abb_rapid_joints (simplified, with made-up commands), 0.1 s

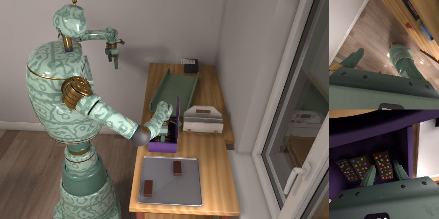R joints 58 33 -77 89 92 -100 105, 455 -172 45, -1 0 -100, -34 -94 0, 50. L joints -35 77 39 121 122 -118 72, 303 468 219, 0 0 -100, 17 -98 0, 110. Torso joints 436. Base. Camera 46 -1289 1129, 28 76 -59, 95 -32 4
T_ROB_R: MoveAbsJ [58.0,33.3,-76.7,89.5,92.1,-99.8,105.2], v10, fine, tool0;
T_ROB_R: g_MoveTo 50.5;
T_ROB_L: MoveAbsJ [-34.5,77.1,39.3,120.7,121.5,-118.2,72.0], v10, fine, tool0;
T_ROB_L: g_MoveTo 110.0;
Set_torso [436.2];
Set_base [0.0,0.0,0.0];

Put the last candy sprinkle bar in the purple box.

T_ROB_R: MoveAbsJ [58.1,33.4,-76.7,89.7,92.2,-100.0,105.4], v10, fine, tool0;
